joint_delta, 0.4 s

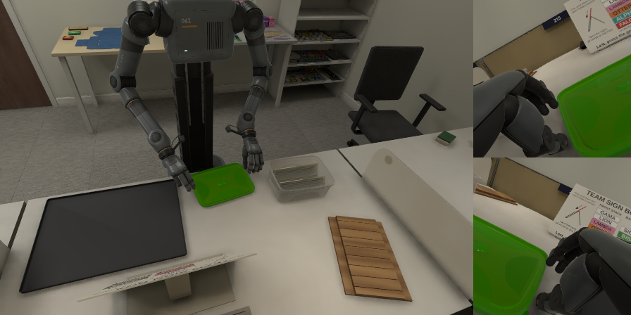R joints -14 28 -28 91 -43 -6 80, 502 -176 29, 40 28 -87, 90 6 43, 42, tips 16 17 123, 26 76 124, 6 75 124, -13 40 67. L joints -8 27 -44 92 -59 -30 102, 486 93 27, 42 -20 -89, -91 -6 -42, 40, tips 17 -20 124, 26 -76 125, 6 -76 124, -15 -76 121. Torso joints 728. Base. Camera 1181 -293 814, -67 31 -68, 36 93 7

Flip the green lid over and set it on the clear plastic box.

R502488495497496494495499t500501500i500500500m500500501r500500499 L504486495493495494497506t500506501i500500500m500500500r500501500
